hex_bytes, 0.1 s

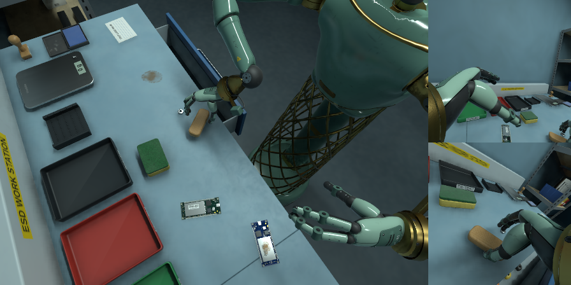R -29 594 371, -21 95 -24, -93 -11 36, 58, tips 13 4 104, 17 75 105, 4 75 105. L 167 365 79, -65 43 62, 76 40 52, 81, tips 13 10 103, 18 -89 104, 3 -89 105. Camera 645, 2 90 43, 100 -2 0

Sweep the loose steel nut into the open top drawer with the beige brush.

7F37FB85F8008008004678008008008008008008008008007F67FC7F9800800800000800800800800800800800800800
